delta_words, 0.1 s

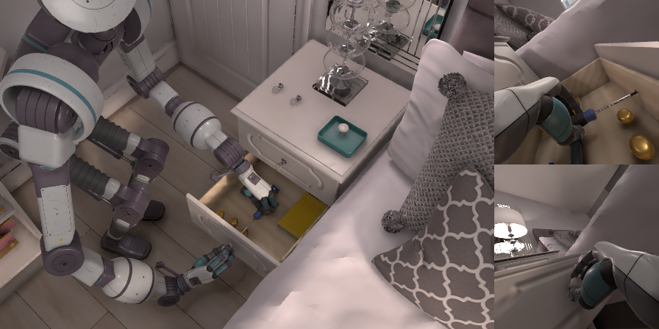R -123 1658 777, 66 1 75, 60 -61 -52, 21, tips 22 37 153, 34 78 154, 8 79 154. L 16 1644 940, 20 97 -16, -77 26 59, 25, tips 21 -33 153, 33 -77 154, 9 -80 154. Base. Camera 2018, -2 82 57, 100 3 0

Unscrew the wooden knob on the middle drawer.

R right 1 near 1 tipnear 16 ccw 1 tipright 19 close 15t503535486i497482494m500483493 L left 1 up 1 near 1 tipaway 0 close 15t506461485i498517494m499518492 B500500500
